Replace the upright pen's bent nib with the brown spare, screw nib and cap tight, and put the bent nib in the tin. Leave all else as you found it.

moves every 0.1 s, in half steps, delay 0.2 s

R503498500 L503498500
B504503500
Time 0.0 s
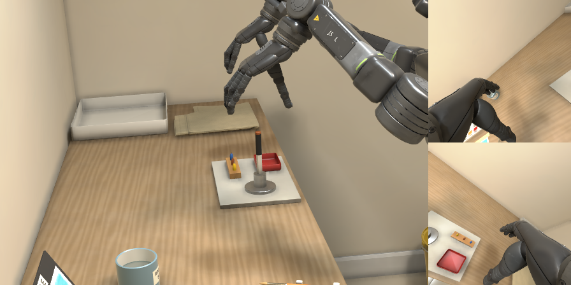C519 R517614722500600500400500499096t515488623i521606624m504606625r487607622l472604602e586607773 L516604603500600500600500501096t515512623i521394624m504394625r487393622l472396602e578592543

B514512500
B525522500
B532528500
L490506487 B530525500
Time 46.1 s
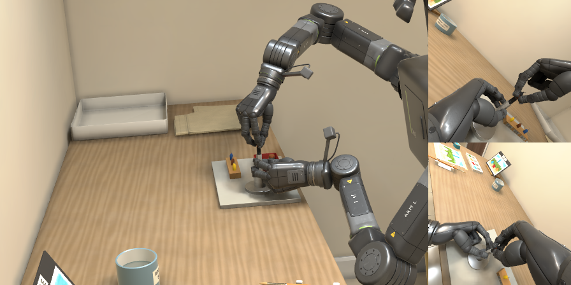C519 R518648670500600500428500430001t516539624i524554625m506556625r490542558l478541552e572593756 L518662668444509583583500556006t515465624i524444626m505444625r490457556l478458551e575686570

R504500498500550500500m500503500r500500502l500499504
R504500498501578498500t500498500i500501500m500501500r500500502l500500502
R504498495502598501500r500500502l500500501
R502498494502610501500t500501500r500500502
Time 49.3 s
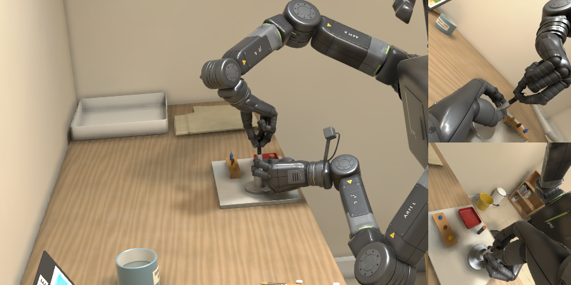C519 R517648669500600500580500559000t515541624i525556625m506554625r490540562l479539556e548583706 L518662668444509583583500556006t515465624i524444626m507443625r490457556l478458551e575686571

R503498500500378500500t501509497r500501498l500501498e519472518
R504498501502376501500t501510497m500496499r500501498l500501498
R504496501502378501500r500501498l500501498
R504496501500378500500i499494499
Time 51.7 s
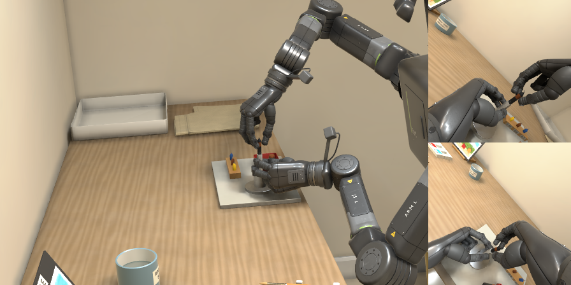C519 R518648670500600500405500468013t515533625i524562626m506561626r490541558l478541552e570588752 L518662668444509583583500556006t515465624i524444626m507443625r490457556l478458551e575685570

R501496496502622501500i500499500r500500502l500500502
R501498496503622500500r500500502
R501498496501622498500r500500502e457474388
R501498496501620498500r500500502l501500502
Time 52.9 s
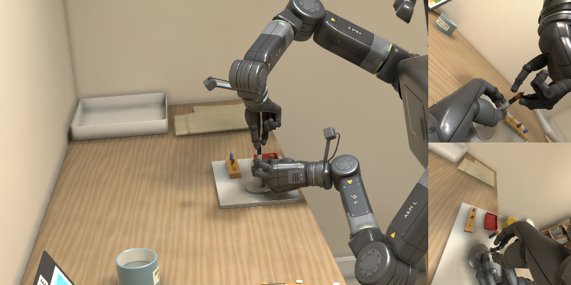C519 R517648669500600500543500590014t515532625i524561625m506561625r490540566l478539560e550578706 L518662668444509583583500556006t516465624i524444626m507443625r490457556l478458551e575686570

R500498503500604500500t500506500i500496500m500495500
R500498503500568500500t500507500i500495500
R502498501500532500500t500507500i500495500m500495500
R503498500500512500500t500507500i500495500m500495500
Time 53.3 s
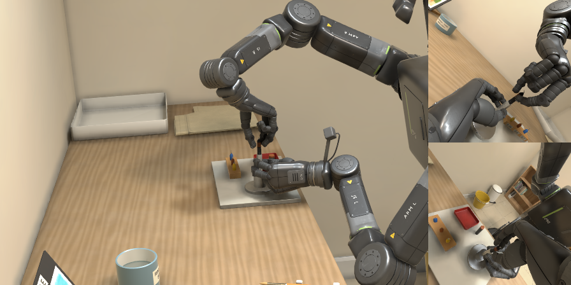C519 R517648669500600500592500539009t515534625i524559625m506559626r490540566l478539560e548583707 L518662668444509583583500556006t515465624i524444626m507443625r490457556l478458551e575686570

R501498498500508500500t500504500i500499500m500495500
R501498498500508500500t501505498i500498499m500499499
R503500500500492500500t501509496i499497498m500497497r500500499l501501499
R504498498499446502500i499496498r500500497l501500497e501490480
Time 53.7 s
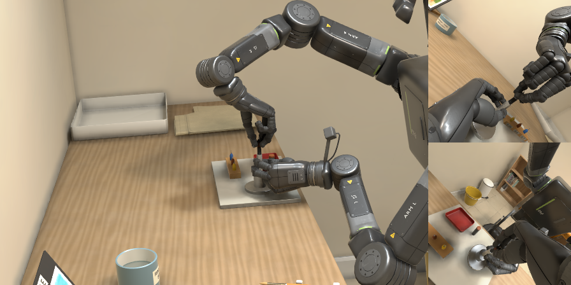C519 R517648669500600500596500530001t514539626i524556626m506555626r490540566l478539560e548583708 L518662668444509583583500556006t515465624i524444626m507443625r490457556l478458551e575686570

R505498497499402502500i499496499
R505496497500378500500t501509497r500500497l500500497
R504496498502374501500i499495499r500500497l501500497e512476495
R503496500502376501500t501510497m500497499
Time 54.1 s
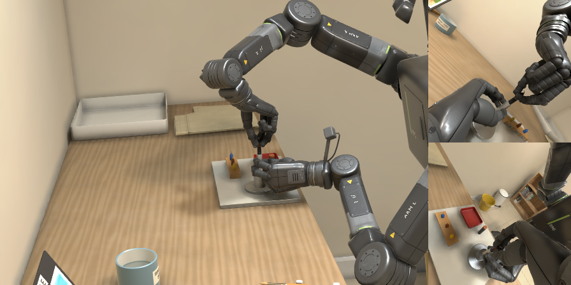C519 R517648669500600499577501564000t515540624i524556625m506555625r490540563l479539557e548582706 L518662668444509583583500556006t515465624i524444626m507443625r490457556l478458551e575686570

R503496500502376501500t501511497r500500497l501501498e520470519
R506498499501376498500r500501497l500500498
R504498501500376500500m500496498
R504498501500376500500r500501498l500501498e530484571
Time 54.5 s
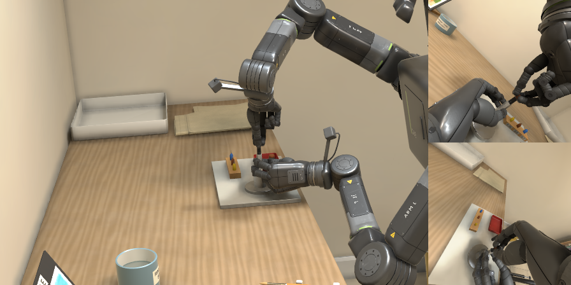C519 R518648669500600500507500600000t515541625i524556626m506555625r490540560l479540554e551577707 L518662668444509583583500556006t515465624i524444626m507443625r490457556l478458551e575686570

R503496503500376500500
R503496500502374501500r500501498
R502498501500376500500e541520608
R503498503500376500500r499501499l500501499
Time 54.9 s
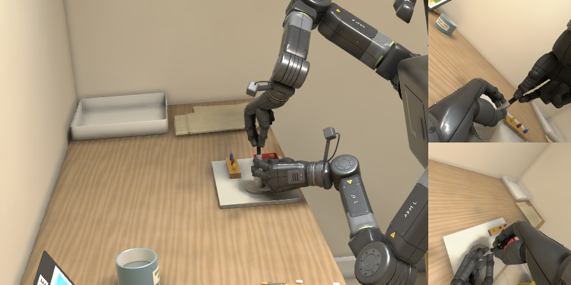C519 R518648669500600500432500573000t515541625i524556626m507555625r490541558l479540552e556574720 L518662668444509583583500556006t516465624i524444626m507443625r490457556l478458551e575686570

R503498503500376500500
R503498503499380502500e552556607
R502498501499386502500r500501499
R500498500499396502500
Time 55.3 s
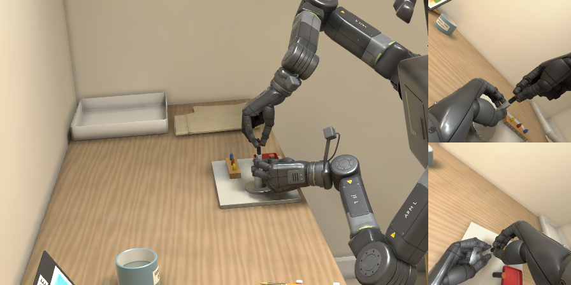C519 R518648669501600500400501501000t515541625i524556626m507555625r490542556l478541551e565580741 L518662668444509583583500556006t516465624i524444626m507443625r490457556l478458551e575686570

R498496499500402500500 Li497513495
R498496499499422502500t501505498i499497499m500498499
Rt500501500i500499500m500499500
R503498497500488503500t500499500i500501500m500501500
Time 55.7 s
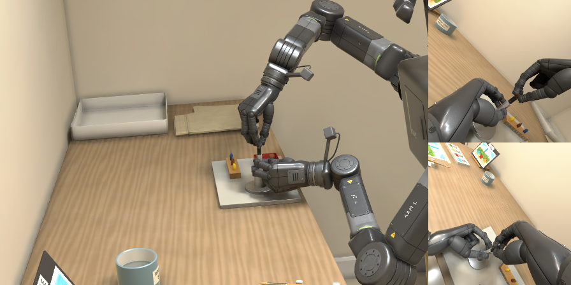C519 R518648670501600500421501439000t515541625i524556626m507555625r490543556l478542551e572590755 L518662668444509583583500556006t516465624i524444626m507443625r490457556l478458551e575686570

Rt500499500i500502500m500502500
Rt500499500i500503500m500503500
Rt500498500i500503500m500503500
Rt500493499i500505500m500507500r500498503l500499501
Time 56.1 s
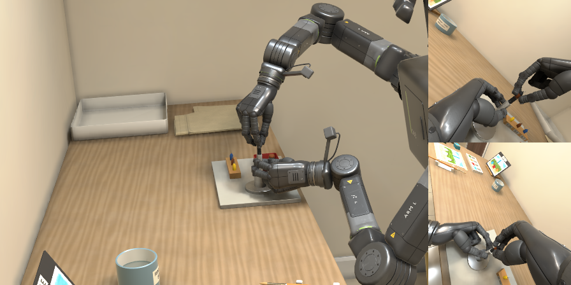C519 R518648670499600500428499430003t515538625i524557626m506556625r490543556l478542551e572593756 L518662668444509583583500556006t516465624i523444626m507443625r490457556l478458551e575686570

Rt500493499i500503500r500498506l500498505
R503498500501510498500t500495499m500503500r500500505l500499504e501488496
R503498500501542498500t500499500m500499500r500499503l500499503
R503498497500572500500r500500502l500500502e488472477
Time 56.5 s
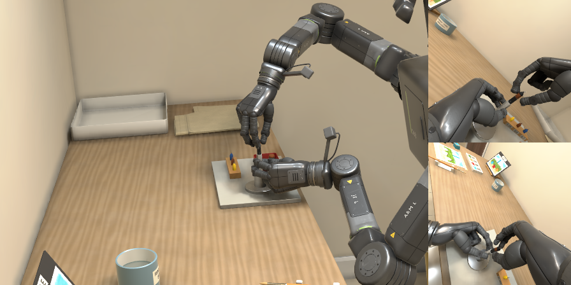C519 R518648670499600500428499431015t515532624i524562626m507563625r490541560l478540554e572593756 L518662668444509583583500556006t516465624i523444626m507443625r490457556l478458551e575686570

R502498494500594500500i499499499r500500502
R502496494500604500500r500500502l501500502
R501496496500614500500r500500502
R502496494502620501500r500500502l500500502
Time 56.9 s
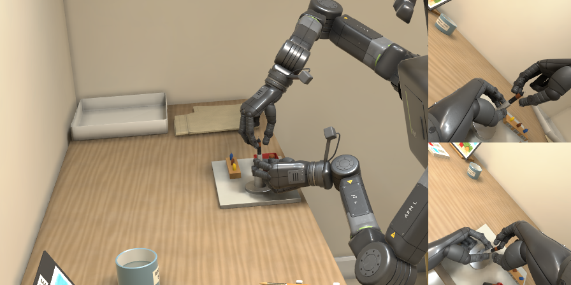C519 R518648670501600500405500470014t515532624i524561625m506561625r490541563l478540556e570588752 L518662668444509583583500556006t516465624i523444626m507443625r490457556l478458551e575686570

R501496496502622501500r500500502l500500502
R501498496502622501500e454458382
R501500496500620500500r500499501
R501498496500620500500e467482395
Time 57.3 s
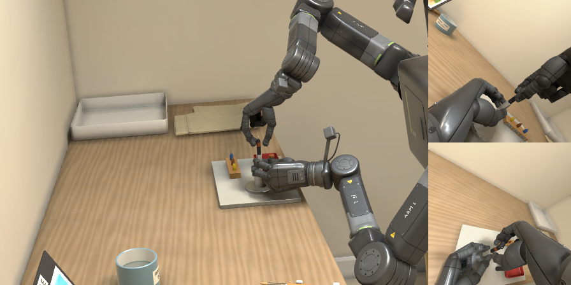C519 R518648669500600499411500545014t515532624i523561625m506561625r490541565l478540559e561580735 L518662668444509583583500556006t516465624i523444626m507443625r490457556l478458551e575686570

R501498498501622498500e472492408
R498498499501622498500e477498417
R500498497500620500500
R500498497500620500500
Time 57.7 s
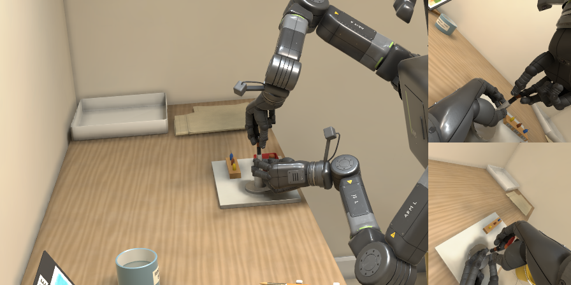C519 R518648669500600500469500595014t515532624i523561625m506561625r490540566l478540559e554575715 L518662668444509583583500556006t516465624i523444626m507443625r490457556l478458551e575686571

R500498500500622500500e480526471
R499498502500620500500
R500498503500620500500
R500498503500620500500e490522512
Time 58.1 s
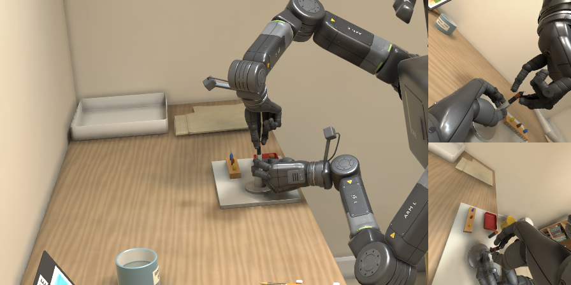C519 R517648669500600500546500589014t515532624i523561625m506561625r490540566l478540559e550579705 L518662668444509583583500556006t516465624i523444626m507443625r490457556l478458551e575686571

R500498503500598500500t500505500i500496500m500496500
R502498501500560500500
R503498500500526500500t500505500m500495500
R503498500499512502500t500505500i500496500m500495500
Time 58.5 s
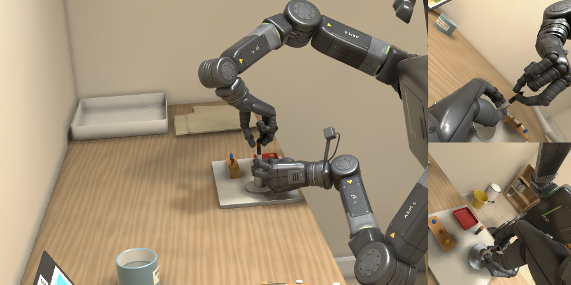C519 R517648669500600500593500538010t515534625i523559625m507559625r490540566l478540559e548582707 L518662668444509583583500556006t516465624i523444626m507443625r490457556l478458551e575686570

R503498500499508502500t500505500i500496500m500495500
R503498500500508500500t500500499m499500500
R501498498500482500500t500504499i500499500m500498499
R503500497500436500500t501509497i499498499m500497498r500500499l501500499
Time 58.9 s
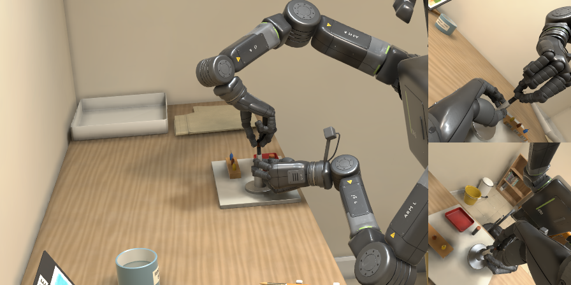C519 R517648669500600500596500529002t515537625i524555625m507555626r490540566l478540559e548583709 L518662668444509583583500556006t516465624i523444626m507443625r490457556l478458551e575686570

R504498495500396500500m500496498r500500497l501500497e504484473
R505498497500378500500i499497499
R504496498502374501500t500508497r500500497 Lt501478491i499512495
R504498498502376501500t500509497i499495498m500496498r500500497l500500498e517474511
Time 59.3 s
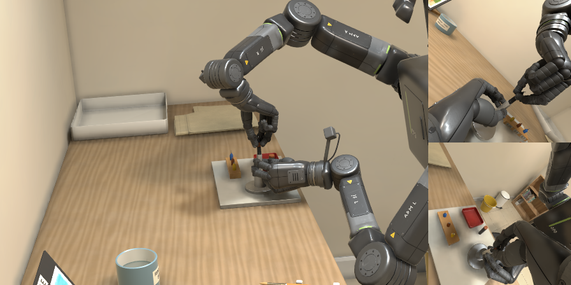C519 R517648669500600500575500566001t515539624i523556625m506555625r490540564l479540557e548582706 L518662668444509583583500556006t516465624i523444626m507443625r490457556l478458551e575686570

R503498500502376501500l500500498
R504496498500376500500t500509497r500500497l500501498 Lt501479492i497511496
R503496500500376500500r500500497l501501498e527478558
R504498501500376500500l500501498
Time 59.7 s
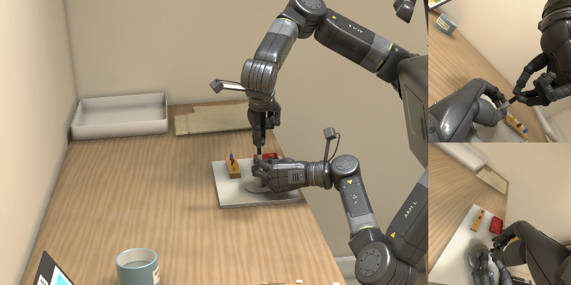C519 R518648669500600500503500600001t515539624i523555625m506554625r490540561l479540555e551577707 L518663668444509583583500556006t516465624i526444626m507443625r490457556l478458551e575686570

R504498501500376500500
R504498501500376500500r500501498l500501498
R503498503502376501500e544520611
R503498503502374501500
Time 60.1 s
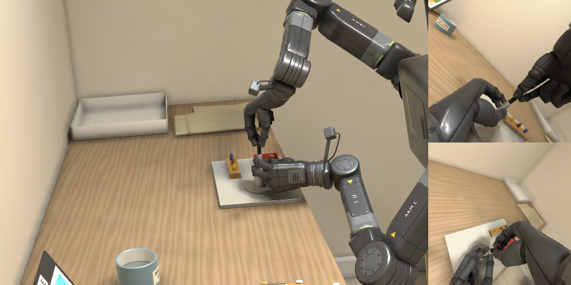C519 R518648669500600499429501571001t515539624i523555625m507554625r490540558l479541553e557574721 L518662668444509583583500556006t516465624i525444626m507443625r490457556l478458551e575685570

R503498503500378500500r499501499
R502498501500382500500e550556603
R502498501500388500500
R500498500499396502500m499496499r500502499
